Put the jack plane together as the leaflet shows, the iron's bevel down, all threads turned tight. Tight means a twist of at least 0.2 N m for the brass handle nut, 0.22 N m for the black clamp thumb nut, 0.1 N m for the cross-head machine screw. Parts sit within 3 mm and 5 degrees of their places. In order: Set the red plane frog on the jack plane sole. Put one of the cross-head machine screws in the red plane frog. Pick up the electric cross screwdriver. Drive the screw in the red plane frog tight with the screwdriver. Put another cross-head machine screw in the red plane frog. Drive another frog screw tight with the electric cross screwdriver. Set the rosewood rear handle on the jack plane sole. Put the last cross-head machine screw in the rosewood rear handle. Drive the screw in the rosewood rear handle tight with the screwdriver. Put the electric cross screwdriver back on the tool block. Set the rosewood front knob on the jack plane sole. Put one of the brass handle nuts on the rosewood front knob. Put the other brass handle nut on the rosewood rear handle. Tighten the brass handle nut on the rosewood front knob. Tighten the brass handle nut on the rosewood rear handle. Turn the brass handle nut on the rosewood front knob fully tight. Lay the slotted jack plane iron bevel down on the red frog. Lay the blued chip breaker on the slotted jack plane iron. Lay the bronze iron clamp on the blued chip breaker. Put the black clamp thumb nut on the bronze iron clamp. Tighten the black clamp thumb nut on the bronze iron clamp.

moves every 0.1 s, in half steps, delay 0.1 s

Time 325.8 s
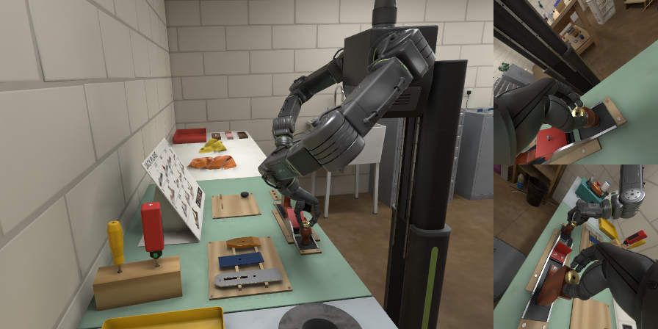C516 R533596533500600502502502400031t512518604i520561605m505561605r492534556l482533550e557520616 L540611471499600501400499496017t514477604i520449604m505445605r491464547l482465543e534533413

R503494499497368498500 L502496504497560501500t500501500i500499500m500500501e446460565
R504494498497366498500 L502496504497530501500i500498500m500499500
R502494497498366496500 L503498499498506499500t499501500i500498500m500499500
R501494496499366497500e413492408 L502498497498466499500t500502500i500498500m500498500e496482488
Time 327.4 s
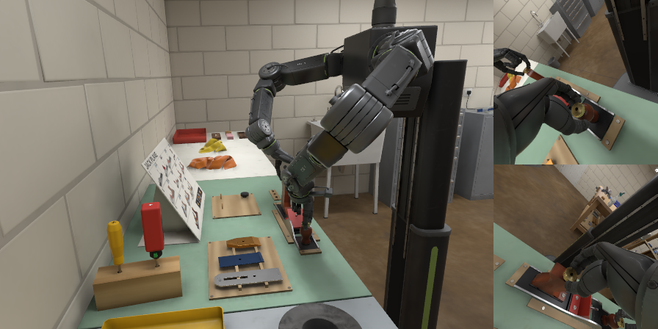C516 R532596533500600501599500487022t512523604i520561605m505555605r492534556l482533550e529508590 L540612471500600498488498401032t513483605i520439605m505438606r492466555l482467550e553526389

R503498502499634502500t501512497i499494499m500493498r500500497 L505496503503374502500
R505498503499634502500 L501496498502372504500
R505498503497634501500t503512497i500496499m500494498r500500498l501500498e578508588 L497496498501372506500
R507498505497634501500t505512497r500500498e586518583 L498496499501370506500
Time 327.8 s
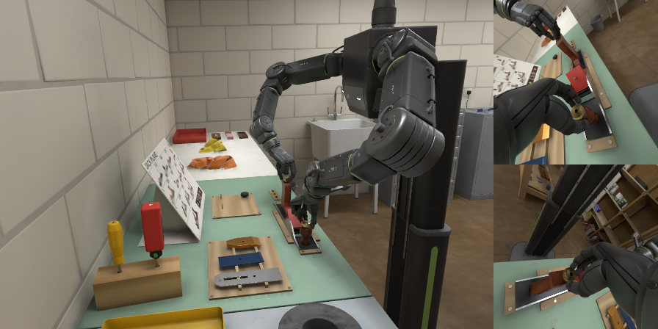C516 R532596533499600502565502424017t510525604i519557605m505551604r492534553l482533548e539508604 L541611472502600499552498415032t513483605i520439605m505438605r492466555l482468550e573538387

R508498503497634501500r500500498l501500498e598538580 L498496499501370506500
R510498500496632499500t506512497r500500498l500500498e614564574 L500496500499370504500
R511498498496632499500r500500498e620582558 L500496500499372504500
R509498497497626501500 L501496506499380504500e615604618
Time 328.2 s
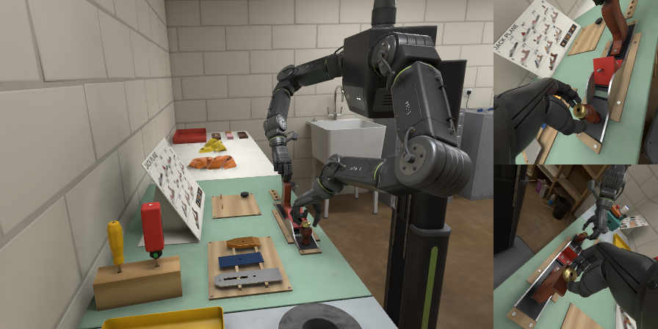C516 R532596533500600502499502400017t509524604i520556604m505551604r492533550l483533546e555516616 L541611472501600501595499468032t513483605i520439605m505439605r492466555l482468550e586552395

R507496497498620503500t507513496m500496499r500501498l500501498 L499494504499388504500e683606672
R505498496498618503500 L506500495499406502500t499495500i500504501m500505500e699586691
R506496495497622505500 L511504484496430499500e658550662
R506496495498628503500t508513496r499501499l500501499 L512506482494458498500t500495500i500504500m500505500e591520604
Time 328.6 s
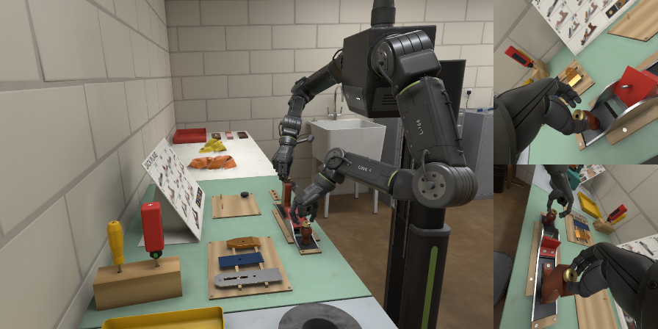C516 R533596534502600502439502421017t510524604i520556604m505552605r492534548l482534544e568528619 L540610474499600502597500525028t513481605i520441605m505441605r492466555l482468550e612566420

R504496491499634504500 Lt500495500i500506500e540506554
R502496489499616504500t503506499i500498500m500497499 L504502491497512501500t500495500m500501500e524496511
R504496491499582504500t498500500i500499500m500499500r501499501l500499500 L503502492499554502500t500497499i499503499m500503499e520482470
R503496492499546504500t498499500i500501500m500501500 L505500493499590502500t501493498i499504498m500505498r500500498l501499498e496468417
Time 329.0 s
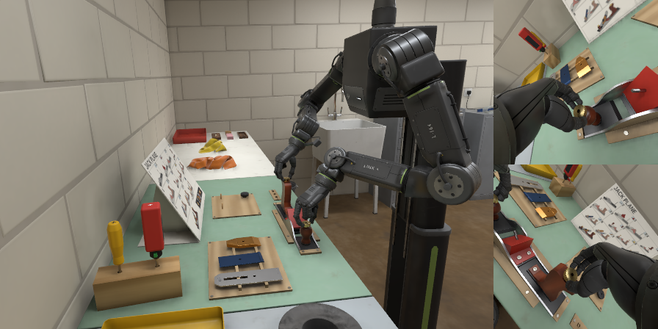C516 R533596534501600500403501476018t511524604i520557604m505553605r491535548l482535543e571541612 L541611472500600500594500533020t513476605i521444606m505442606r492466555l482468550e618566425

Rt500499500i500502500m500502500 L503500495499614502500t501489496i498507497m500507497
R503498495500488500500t501498500i500503500m500502500 L502498497499622502500r500500497
R502500497500444500500t501498500i500503500m500502499 L501498498500626500500t500489497i499509498m500507498l500500498
R501500498501404498500t501497500m500503499 L502498497501626498500r500500498
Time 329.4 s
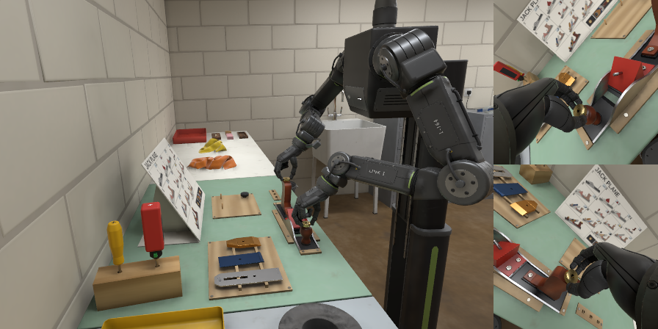C516 R533596533500600500401500485024t509521604i520559605m504556606r493534549l482534543e571542611 L541611472499600499597500474019t513475604i520444605m505444605r492466553l482467548e608559405

R501500503500380500500i500500499 L502498497501626498500r500500498l500500498
R501498506498370499500i500498500 L503498495501626498500i499506498r500500498l501500498
R502496504496368499500t501499500i500499500m500503500r499500501l500500502e455404527 L502498494501626498500
R501494503496368499500t502499500i500501501r499500502 L502498494501624498500i499505499r500500498l500500498
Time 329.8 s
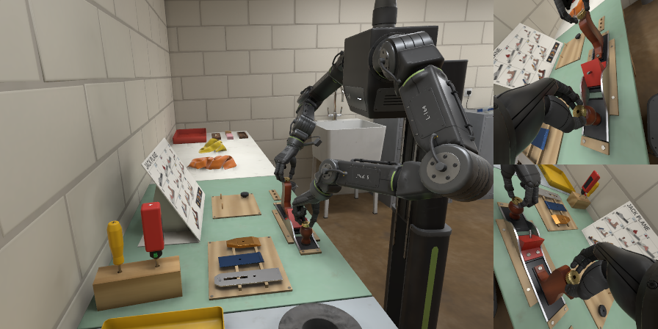C516 R533596533501600502430502429027t510519604i520559604m504559605r493534549l482534543e568528618 L541611472499600499557499418018t511476604i520446605m505444605r492466551l482467546e586546389

R498494503496370499500r499501504l500501504 L500498493501624498500
R495494504497372501500t502499501i500502501m501501501r500500504l500499504 L499498494501624498500
R493494503497372501500t501499500r500499503 L501498496501626498500r500499498l500499499
R494494501498370499500t501499500r500499502l501499502 L501498498501626498500
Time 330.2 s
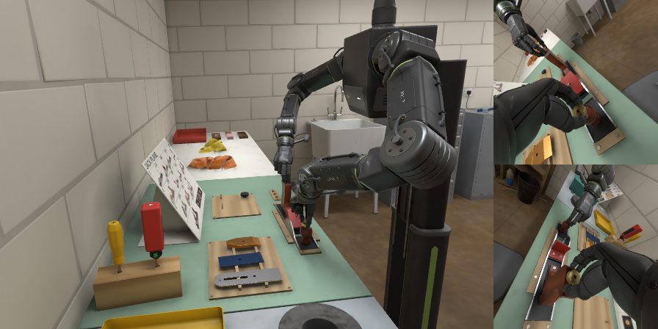C516 R533596533500600502494502400031t512518605i520561605m505561605r492534553l482533548e554515616 L540611472499600499494499400018t512475604i521445606m505444605r492466549l482467544e567539389

R498494496497368498500r500500502 L501498498502628497500
R500494493498366496500l500500501 L501498498501628498500e412512564
R502494494498366496500l500500501 L503496499499628497500e401498570
R503494495499366497500l500500501 L502498501498626499500e386476577
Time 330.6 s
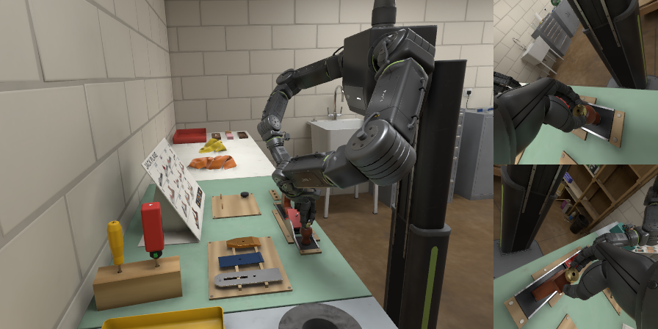C516 R532596533499600501561501421032t513517604i520561605m505561606r492534555l482533549e542515606 L540611472499600500431499427018t512476604i521445605m505444605r492465548l482466544e554541398

R502496497499366497500 L502498501498626499500e377456587
R502496497499388497500e437492415 L501498498498606499500t502487496r500499499l500499499e395452578
R501496498501428498500 L502496497498568499500
hold
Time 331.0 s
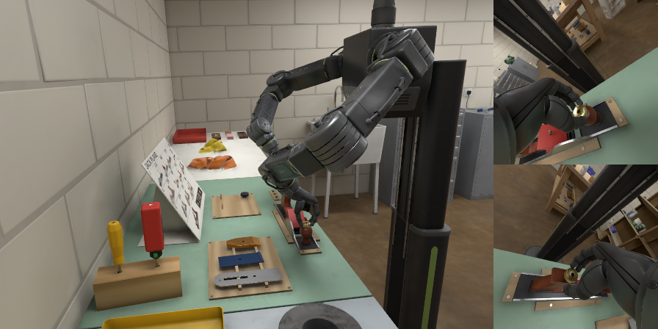C516 R532596533500600499597500476032t513517604i520561605m505561606r492534555l482533550e533515594 L540611472500600501401500484018t513476604i520446605m505445605r492465547l482465543e538534410

hold
hold
hold
R503500499
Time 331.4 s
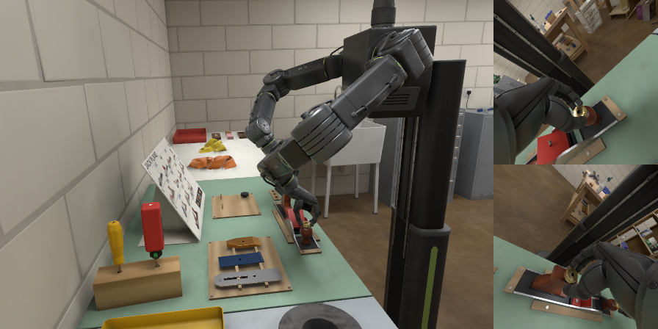C516 R532596533500600500599500485032t513517604i520561605m505561606r492534555l482533550e532514592 L540611472500600500400500492019t513476604i520446605m505445605r492465547l482465543e536534411

hold
R506500499500498500500
hold
hold
hold
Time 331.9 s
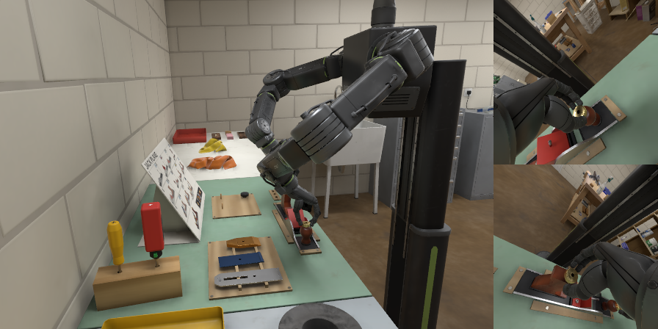C516 R533596533500600500599500486032t513517604i520561605m505561606r492534555l482533550e532515592 L540611472500600500400500492019t513476604i520446605m505445605r492465547l482465543e536534411

hold
R502500497500460500500e471476458 L503498499500538500500e462476537
R502500497500426500500t500502500i500497500m500496499e453458424 L503498499500572500500t501490498i499504499m500504499e435456569
R501498498500420500500t500505500i500495500m500494499e450454417 L503498499499576502500t500496499i500501499m500501499e433450576
R500498500500442500500i500495500m500494500 L501498498499554502500t499500500i500499500m500499500
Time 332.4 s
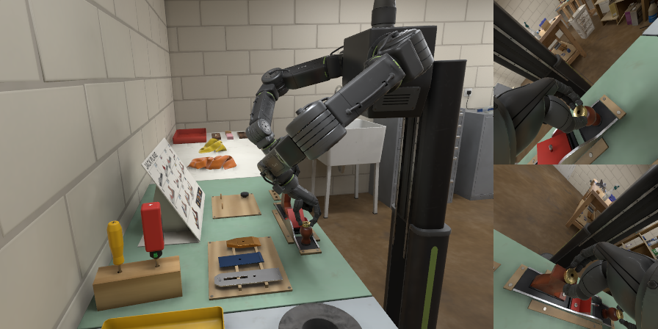C516 R533596532500600500600500508029t513518604i520560605m505560605r492534555l482533550e526510584 L540611472500600501401500514019t514477605i520446605m505445605r492465547l482465543e529529418

Rt500504500i500495500m500495500 Lt499501500i500498500m500498500e476478532
R502498501502494501500t500504500i500499500m500501500e494488488 L503498499500504500500t499502500i500498500m500498500
R502498501502536501500e506496519 L502498501500464500500t499502500i500497500m500497500e501488484
R502500501502578501500t500501500i500497500m500498500 L502500501500426500500t499504499i500494500m500495500r500500501l500501501
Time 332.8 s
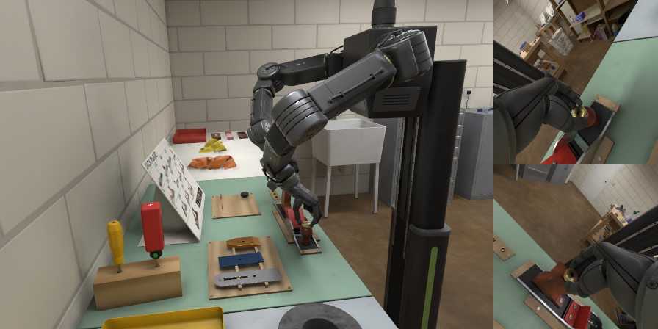C516 R533596533500600500597500525022t513523604i520557606m505556605r492534555l482533550e525508581 L540611472500600500404499529024t513480605i520444605m505443605r492465547l482465543e527526421

R502500501500612500500t501504499i499494499m500495499l500500499e539508580 L500500500500396500500t500504499r500502503
R503500502500626500500t501509497i499491498m500492498r500500498l500500498 L503500499500380500500t500502500m500498500r500501505l500502504
R502498501500632500500t502512496i498491497l501500498e556498595 L504498498500376500500r500501503l500501503
R502498501499632502500r500500497l501500498 L502498497502374501500r500500502l501501505
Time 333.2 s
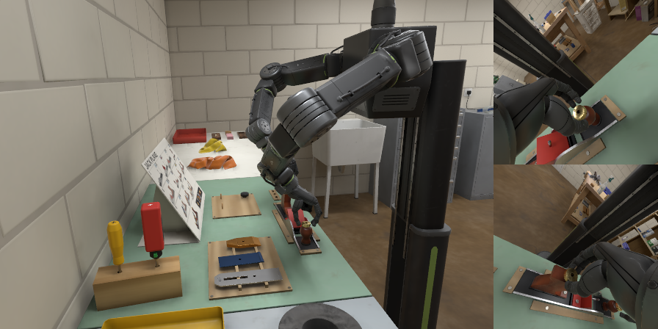C516 R533596533500600501595500469019t512523604i520555606m506554605r492534554l482533549e531509594 L540611472499600499403499476032t513483604i520439605m505438605r492466550l481466545e533526409

R503498502497634501500t503513497i499492498m499493498l501500498 L502498497503374499500r500499503
R503498502497634501500r500500498e579504591 L501498498503372499500l501500503
R503498502497634501500r500500498l500500498e583516581 L503498499502372501500r499500503
R506498502497632501500e596536579 L503498499502372501500l500500501
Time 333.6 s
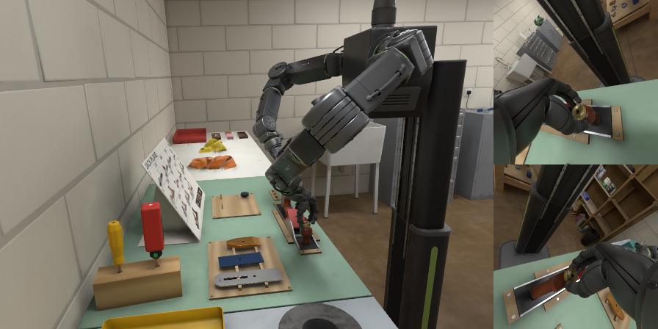C516 R533596533500600501550501414018t511524604i520555606m505553605r492534552l483533547e542508608 L540611471500600499440499420032t513483605i520438605m505439605r492465554l482467549e544525396

R508498498497632501500m500495498r500500498l500500498e616566575 L506498502503374502500
R508498498497632501500 L507496505504376501500
R507498500497634501500t505513496r500500498l500501498 L507496505504376501500r500500501
R506498499498636503500 L506496502503374502500
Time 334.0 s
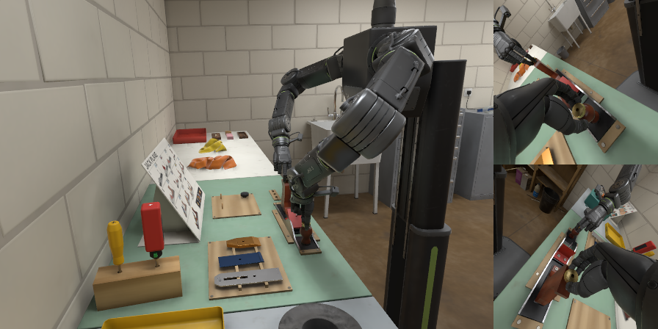C516 R533596533501600502482502402018t509523604i520554605m505553605r492533550l482533544e560519618 L541612472501600498504498400032t513483605i520438605m505439605r491466555l482467550e559530388

R504498498498636506500t508514496r500501498 L502496497502372504500
R504496498498636506500 L499496494501370506500
R502496497498636506500 L496496495501370506500
R502496497499630504500t506510498i499495499m500495498l500501500e519598445 L498496496501370506500
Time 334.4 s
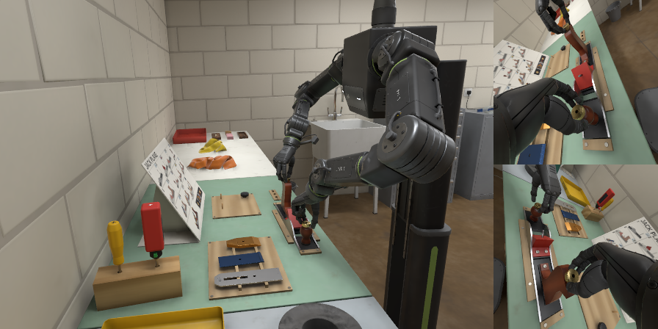C516 R533596533502600501421502439018t510524604i520554605m505554605r492534548l482534543e571533617 L541611472502600499566498425032t513483605i520438605m505439605r491466555l482467550e577542388

R503496495499600504500t501503499i499498499m500498499l500501500 L499498497501370506500
R503496495499566504500t499499500i500499500m500501500l500499500 L501496498499372504500
Rt499498500i500501500m500501500l500499500 L499496502499380504500e604600610
R504498498t500498500i500502500m500501500 L498496503499390504500e663602661
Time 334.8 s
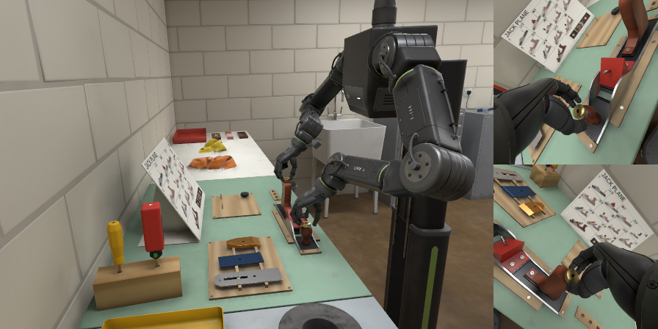C516 R533596533500600500401500487021t509522604i520555606m504556606r492534548l482534543e572543610 L541611472501600501599499485032t513483605i520438605m505439605r491466555l482467550e591556399

R503500499500486500500t500498500i500502500m500502500 L503500499499406502500t500495500i500505500m500505500e685582683
R503500502500444500500t501495500i500506500m500505500r500500502l500500501 L508502491496430499500e655550660
R503500502500406500500t502496500m501506499r500500503l500500503 L512504486494456498500t500495500i500505500m500505500e596520607
R502500501500382500500t503497500m501504499r500499503 Lt500496500i500505500e546506556
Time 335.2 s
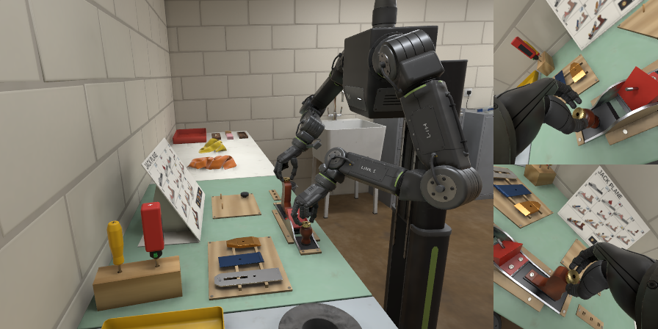C516 R534596533500600500403500475028t509519604i520559606m504560606r492534548l482534544e571539613 L540611473500600502595500532024t513479605i520442605m505442606r491466555l482467550e614567424

R500498500500372500500m501501500r500499505l501499504 L503502492497508501500t500499500i499501500m500502499e527496514
R498496499498370499500 L502502494497550501500t500496499i499503499m500504498r500500499l500500499e524482473
R500494500497368498500r499501503l500500503 L503502495499588502500t501491497i499505498m500506498r500500497l500500498e500468422
R498494499497370498500r500500502l500500502 L503500495499612502500t501487496i499506498m500506498l501500498
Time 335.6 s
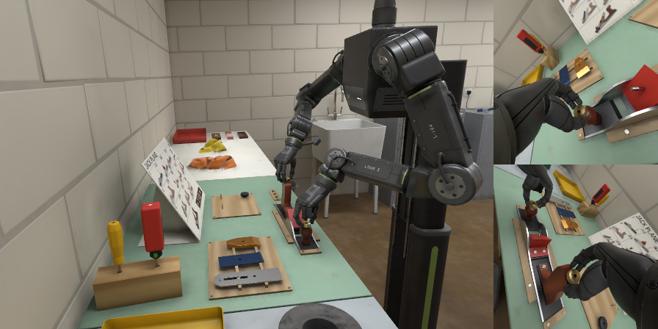C516 R534597533501600502442502419032t512517604i520562606m505562605r492533554l482533548e566525619 L541611472500600500597500524021t513477604i520444605m505443605r491466555l482467550e618565422

R494494501496370499500 L503500495501622503500l501500498
R494494498497370501500m501497499r500500501 L502498494502626501500t499489497i499507499r500500498l501499498
R498494499498370499500 L502498494500626500500i499505499r500500498
R502494497498368499500m502497499 L502498494501626498500r500500498l500500498
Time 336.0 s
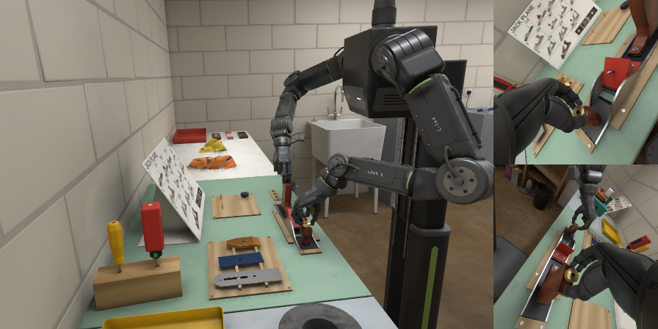C516 R532597533499600502509502400033t512517604i520562606m503563606r492533555l482533550e551514614 L541611473500600500591500459019t514477604i520446605m505445604r491466552l482466547e604556400

R509494497498366496500 L502498494500626500500i500503499m500504499r500500498l500500498
R511496498498366496500i499498499m502499499 L498498492501624498500
R504496498498366496500m501500500e425510415 L498498492501624498500t498488496r500499498l500500498
R501498498499366497500m500501501 L496498492501624498500m500506498r500499498
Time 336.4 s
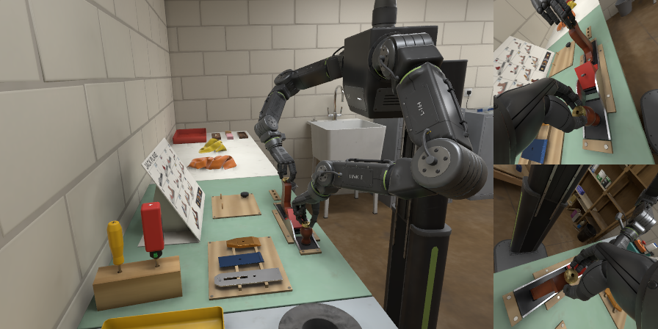C516 R533596533499600500573501431031t512517604i520561605m505560605r492534555l482533550e540516603 L541611472500600499544499410018t513476604i520447605m505444605r491466550l482466545e581544388

R499498497501366498500e417476392 L495498494501624498500l500499498
R501498498501366498500m500501500e416454379 L496498495501626498500r500499498
R501498498503382499500t501504501i500496501m500495500e425440383 L497498498501626498500
R500498500503416499500t501509501m500494500 L498496499501628498500
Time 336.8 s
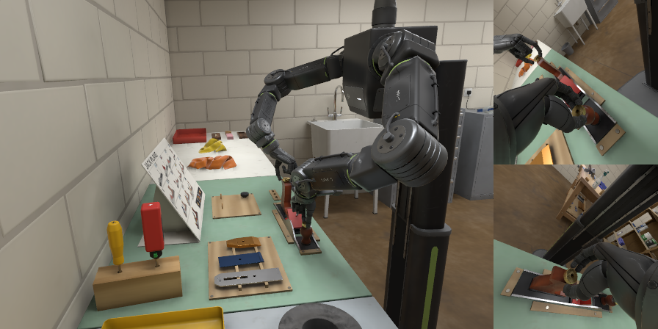C516 R533596533500600499600500497032t512517604i519561605m505561605r492534555l482533550e528511586 L541612472499600499478499402018t513475604i520446605m505443605r492465547l482465543e564539391

R499498502503450499500t501504500i500496500 L497496501501628498500
Rt500505500i500494500m500495500 L498496503501628498500e412508571
R502498504502508501500t500502499i500496499m500498499 L499498504501628498500e398488578
R503500502502554501500t500508498i500494498m500496498r500500499l500500499e513500533 L501498506498628499500e383464585
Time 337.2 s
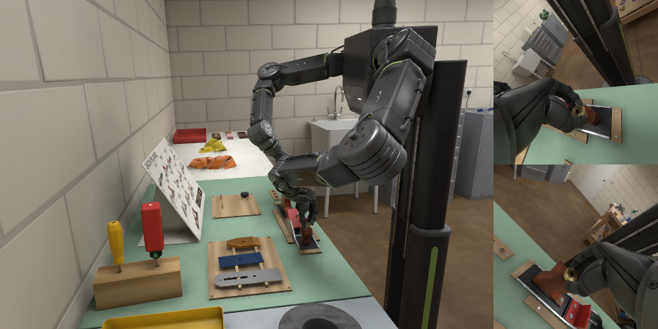C516 R533596532501600500597499526021t513523605i520558606m505555606r492534555l482533550e525508581 L541612471499600500421500439018t513475604i520446605m505443605r492464547l482465543e551540401

R502500504502594501500t501512496i499492497m500494497r500500497l501500498 L499498504498626499500e377446595
R502500504500620500500 L499496504497626501500e379434606
R504498505499628502500t502512497i499492498l501500498 L501496503497612501500t499493499i500501500m500503500e398434602
R504498505499632502500r500500498l500500498 L502496501497580501500t499499500i500501500m500501500e428448579
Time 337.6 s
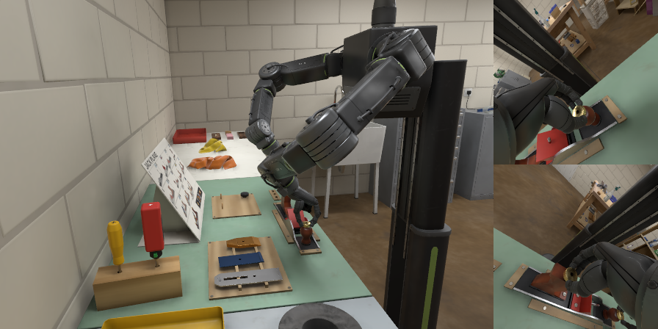C516 R532596532500600501598500479018t512525604i520557605m505554605r492534553l483533548e530508592 L540612472500600501400500503018t514476604i520446605m505444605r492464547l482465543e532531415

R505498503499634502500t503512497r500500498 L503498499497548501500t499501500i500499500m500499500
R505498503497634501500r500500498l500500498e576504594 L503498499t499502500i500499500m500498500
R506498502497634501500e581512587 L503498499498492499500t499502500i500498500m500497500e490484508
R506500502498632499500t505513497r500500498l500501498e584520579 L503498499500452500500t499502500i500497500m500497500e496474485
